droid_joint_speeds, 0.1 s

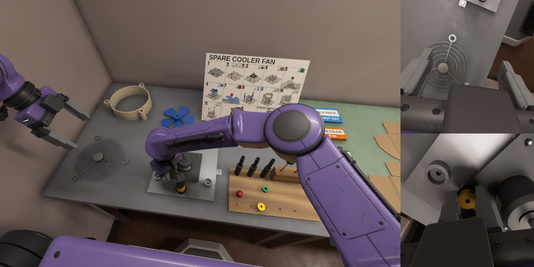R joints 98 -18 59 76 -53 -70 50, 383 160 44, 0 1 -100, 82 -57 -1, 24. L joints 150 103 50 116 -27 -127 -13, 381 396 273, 6 -37 -93, -99 -17 1, 94. Torso joints 774. Base. Head 8 54. Camera 122 11 680, 58 8 -81, 13 -99 0

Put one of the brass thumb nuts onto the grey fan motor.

[0.00, -0.01, 0.00, -0.01, -0.02, -0.02, 2.15, 0.80, 0.00, 0.00, 0.00, -0.01, 0.00, 0.00, 0.00, 0.00, -0.001, 0.000, 0.000, 0.00, 0.00, 0.00]
